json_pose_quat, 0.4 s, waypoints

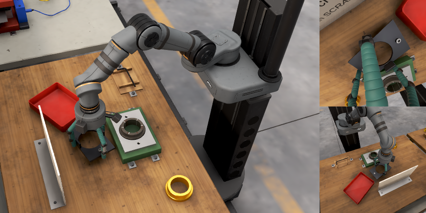R 633 150 40, -1 -1 -100, 26 -97 0, 122. Base. Camera 820 1041 1209, -30 -61 -73, -92 38 6
{"arm": {"position": [0.633, 0.150, 0.040], "rotation": [0.002, 0.991, 0.130, -0.004], "gripper": 0.122}, "base": [0.000, 0.000, 0.000]}

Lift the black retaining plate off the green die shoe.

{"arm": {"position": [0.632, 0.150, 0.029], "rotation": [0.002, 0.992, 0.126, -0.003], "gripper": 0.100}, "base": [0.000, -0.001, 0.000]}
